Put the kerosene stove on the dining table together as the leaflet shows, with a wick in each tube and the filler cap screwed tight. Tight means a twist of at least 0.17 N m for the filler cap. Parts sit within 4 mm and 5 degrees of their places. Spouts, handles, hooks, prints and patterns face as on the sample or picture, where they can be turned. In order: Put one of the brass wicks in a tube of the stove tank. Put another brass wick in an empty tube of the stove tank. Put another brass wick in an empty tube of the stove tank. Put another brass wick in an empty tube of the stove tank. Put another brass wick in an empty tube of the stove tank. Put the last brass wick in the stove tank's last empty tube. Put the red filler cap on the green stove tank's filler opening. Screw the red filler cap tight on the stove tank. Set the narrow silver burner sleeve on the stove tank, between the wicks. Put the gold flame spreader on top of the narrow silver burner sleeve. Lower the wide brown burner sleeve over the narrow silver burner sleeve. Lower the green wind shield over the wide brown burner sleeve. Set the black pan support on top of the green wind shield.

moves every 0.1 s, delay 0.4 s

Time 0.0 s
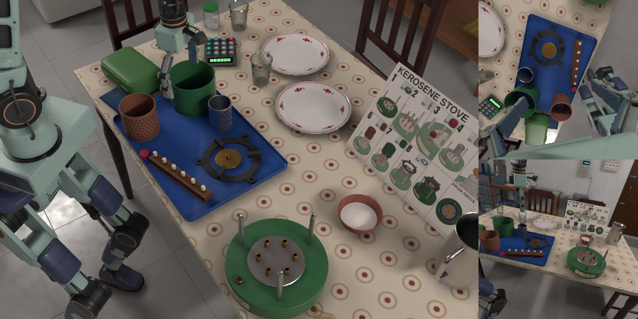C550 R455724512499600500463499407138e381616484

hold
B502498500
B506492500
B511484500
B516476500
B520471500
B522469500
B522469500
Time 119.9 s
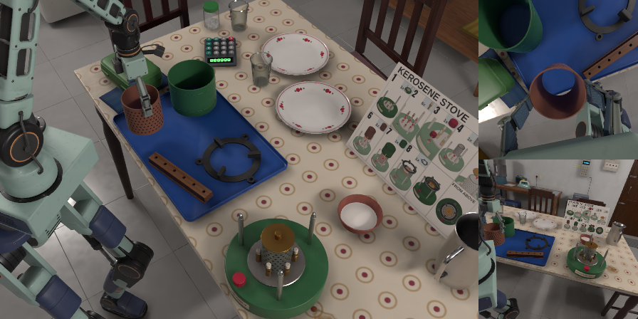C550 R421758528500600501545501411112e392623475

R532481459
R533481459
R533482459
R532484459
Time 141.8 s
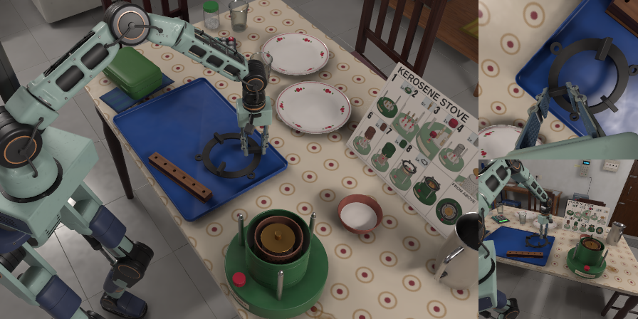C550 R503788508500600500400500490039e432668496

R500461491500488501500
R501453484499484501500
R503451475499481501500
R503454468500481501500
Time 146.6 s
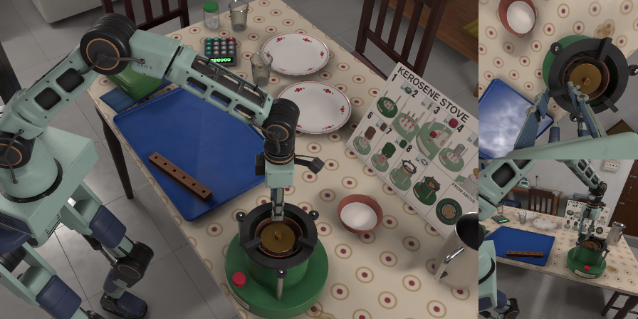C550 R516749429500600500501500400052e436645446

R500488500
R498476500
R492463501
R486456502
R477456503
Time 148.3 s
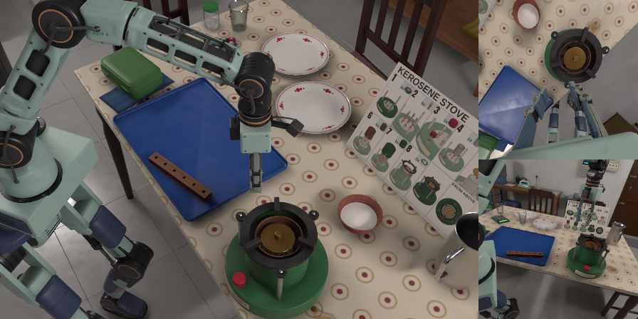C550 R503722430500600500501500400052e420630446

hold
hold
hold
hold
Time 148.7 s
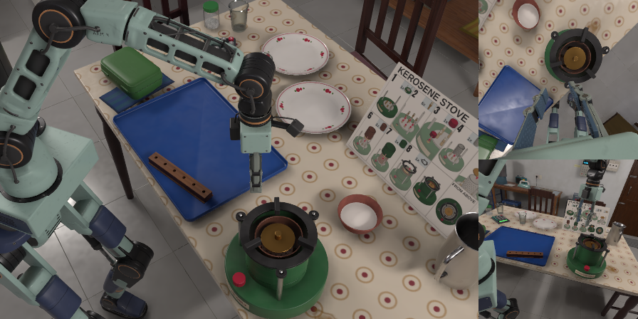C550 R503722430500600500501500400052e420630446

hold
hold
hold
hold
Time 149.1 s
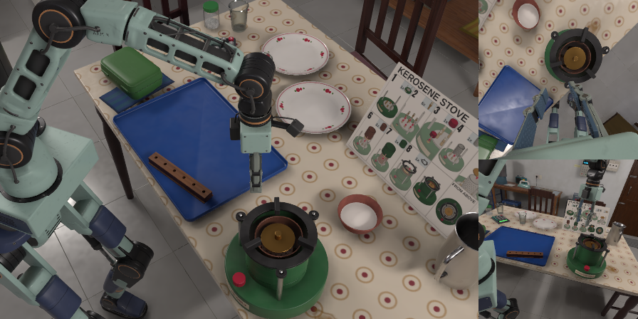C550 R503722430500600500501500400052e420630446

done
